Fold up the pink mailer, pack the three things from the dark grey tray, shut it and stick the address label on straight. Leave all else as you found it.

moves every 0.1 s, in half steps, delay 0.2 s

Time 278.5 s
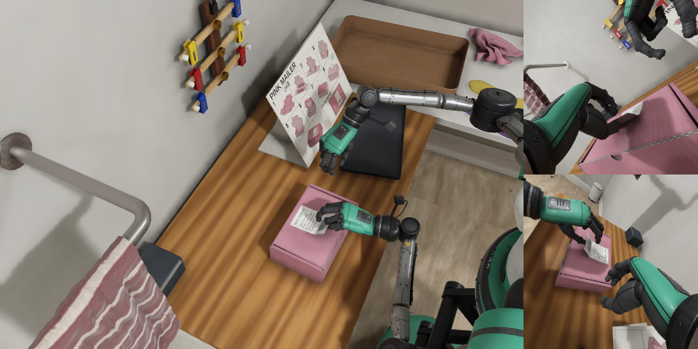C552 R546756461496600496424495435030t515524625i524569626m506569625r490540566l478540559e647713469 L536766420427566516562575478025t515475625i524435626m506435625r490460566l479461559e569759322

L501498498
hold
hold
R477502473503496499500 L499502497
R455502445503492499500
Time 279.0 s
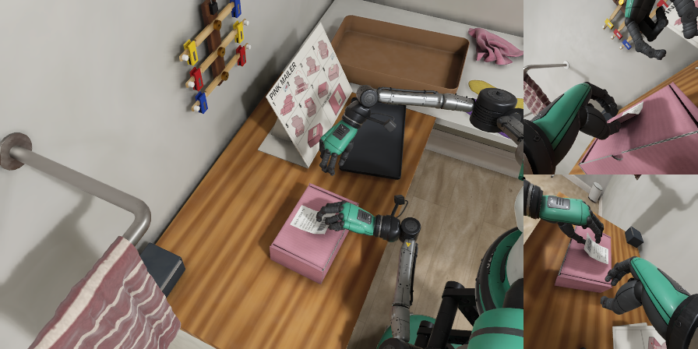C552 R546756461496600496424495435030t515524625i524569626m506569625r490540566l478540559e647713469 L536766420427566516562575478025t515475625i524435626m506435625r490460566l479461559e569759322

R439502430501490498500 L501504496
R440502431502490497500 L499504494
R442504432504490498500e434498477 L501506496
R442502432503490499500e433496474 L501504496
R442500432503490499500e432496469 L502502497t498499499
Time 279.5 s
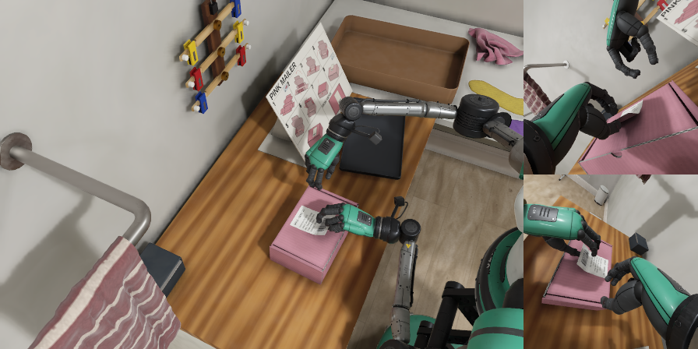C552 R533757445499600498430498429030t515524625i524569626m506569625r490540566l478540559e632715465 L536767419427566516562575478025t516475625i524435626m506435625r490460566l479461559e569759321

R444506433501490498500e432500464
R453512442501490498500
R464526457503492499500
R482540473
R496550488
